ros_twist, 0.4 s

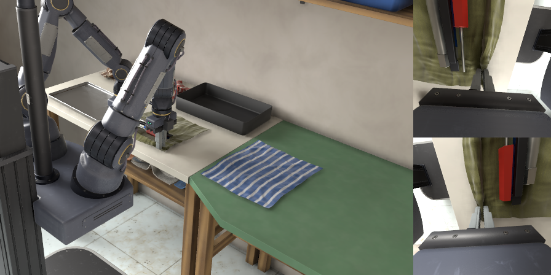R 381 -106 15, -1 0 -100, 100 0 -1, 7. L 384 94 15, -1 0 -100, -100 0 1, 6. Base. Camera -753 -1172 919, 70 53 -49, 63 -77 7

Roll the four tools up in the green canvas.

right_twist: {linear: {x: 0.021, y: 0.000, z: 0.042}, angular: {x: 0.00, y: 0.23, z: 0.01}}
right_gripper: {position: 0.008}
left_twist: {linear: {x: 0.018, y: 0.000, z: 0.039}, angular: {x: 0.01, y: 0.24, z: 0.00}}
left_gripper: {position: 0.000}
cmd_vel: {linear: {x: 0.000, y: 0.000}, angular: {z: 0.000}}
